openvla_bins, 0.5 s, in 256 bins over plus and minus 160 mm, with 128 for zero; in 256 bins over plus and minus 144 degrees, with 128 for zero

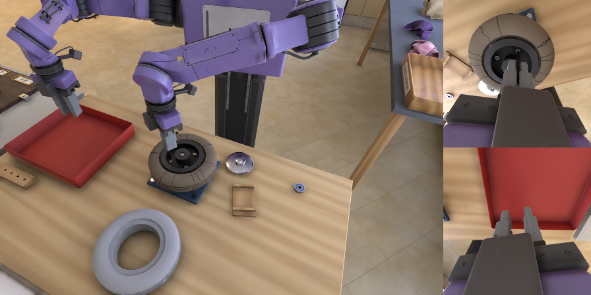R -438 -109 725, -2 68 73, -98 -17 13, 25. L -141 -12 671, -2 68 73, -57 -61 55, 8. Base. Camera 637, 2 -68 -73

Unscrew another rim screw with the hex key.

128 128 128 128 128 128 67 127 131 125 127 167 170 0 128 128 128
